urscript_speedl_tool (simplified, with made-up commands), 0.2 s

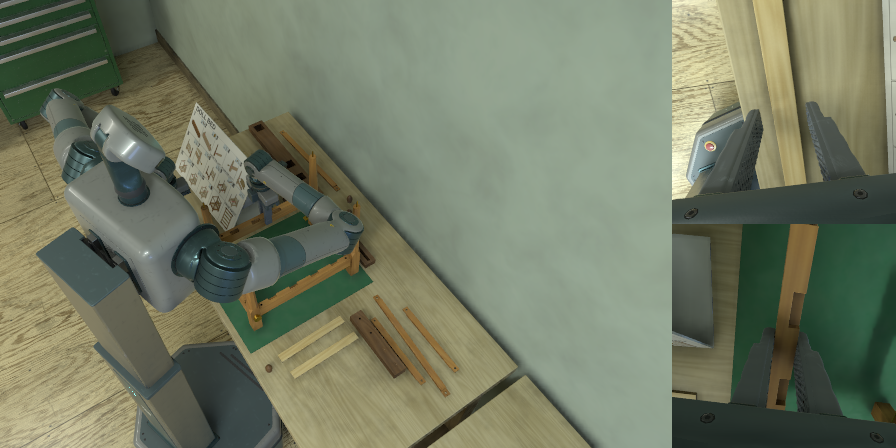R -206 1508 1153, 0 100 -1, 56 -1 -83, 20. L -544 1645 1255, 0 100 0, 83 0 56, 46. Base. Camera 2448, 1 80 60, 100 -2 0

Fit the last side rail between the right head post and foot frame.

right: speedl(in_tool([0.000, -0.003, 0.150, 0.00, 0.00, 0.00]), a=5)
right: rq_move(254)
left: speedl(in_tool([0.000, 0.000, 0.000, 0.00, 0.00, 0.00]), a=5)
left: rq_move(164)
set_base([0.000, 0.000, 0.00])
